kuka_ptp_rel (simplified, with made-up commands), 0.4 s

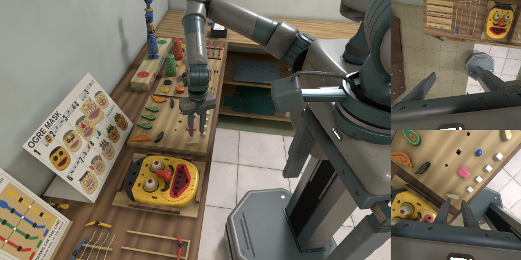R joints 111 35 -121 129 -89 64 -16, 464 -154 75, 1 0 -100, -96 -27 -1, 34. L joints 6 130 20 107 137 -99 27, 377 435 469, 0 0 -100, 0 -100 0, 128. Torso joints 672. Base. Camera 564 604 795, -9 -73 -68, -99 11 2

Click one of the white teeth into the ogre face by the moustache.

R: PTP_REL {A1 -2.40, A2 5.70, A3 -2.89, A4 4.64, A5 -6.91, A6 -0.06, A7 17.22}
L: PTP_REL {A1 -0.08, A2 0.00, A3 0.00, A4 -0.06, A5 -0.03, A6 0.01, A7 -0.05}
